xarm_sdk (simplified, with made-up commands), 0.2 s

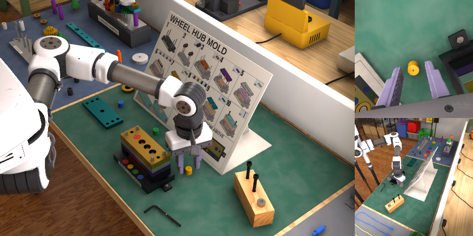R 659 -11 907, 0 0 -100, -96 27 0, 36. Base. Camera 56 -748 1861, 47 61 -64, 79 -61 0
arm.set_servo_cartesian([658.5, -11.2, 907.0, -179.7, -0.1, -105.5])
arm.set_gripper_position(278)
base.move(0.0, 0.0, 0.0)

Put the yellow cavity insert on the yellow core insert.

arm.set_servo_cartesian([658.5, -11.2, 902.0, -179.7, -0.1, -105.5])
base.move(0.0, -0.2, 0.0)
